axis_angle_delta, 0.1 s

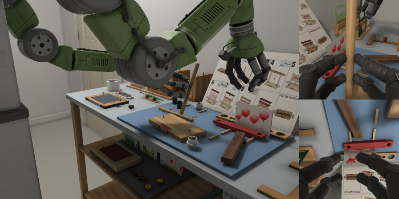R 506 -216 215, 34 -1 -94, 4 100 0, 23, tips 18 -19 147, 18 19 147, -18 19 147, -18 -19 147. L 466 -13 167, 47 -83 -31, -88 -47 -10, 8, tips 18 13 147, 18 -11 146, -18 -11 147, -18 13 147. Base. Camera -145 -593 381, 58 76 -29, 79 -61 -2

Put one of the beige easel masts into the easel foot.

right position: 0.0 0.0 0.0; gripper: 2.3; thumb: 0.0 0.0 0.0; index: 0.0 0.0 0.0; middle: 0.0 0.0 0.0; ring: 0.0 0.0 0.0
left position: -1.9 -2.1 -0.1; rotation: -0.98 -0.19 0.05 10.1; gripper: 0.0; thumb: 0.0 -1.0 -0.4; index: 0.0 1.3 -0.5; middle: 0.0 1.3 -0.5; ring: 0.0 -1.5 -0.6
base: 0.0 0.0 0.0
